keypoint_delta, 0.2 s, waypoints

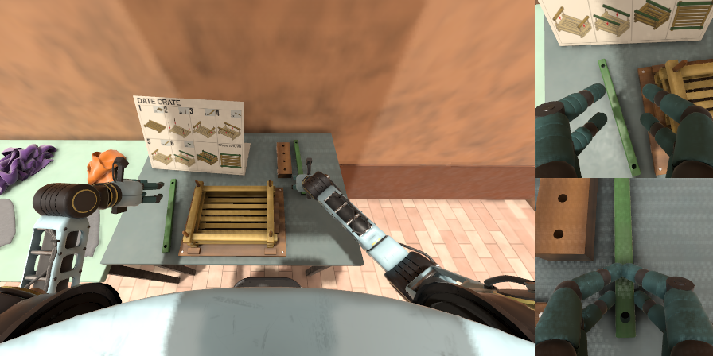R 147 662 404, -1 82 57, 100 0 1, 0, tips 19 -6 128, 19 5 127, -19 17 131, -19 -15 131. L -358 502 279, 9 82 57, 99 0 -15, 38, tips 19 27 131, 19 -27 131, -19 -27 131, -19 27 131. Base. Head 0 57. Camera 1487, 0 84 54, 100 0 0

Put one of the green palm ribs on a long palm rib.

R525500501495499500504499500t500507496i500489494m500476488r500524488 L501500500504500499495500500t500499500i500500500m500500500r500500500
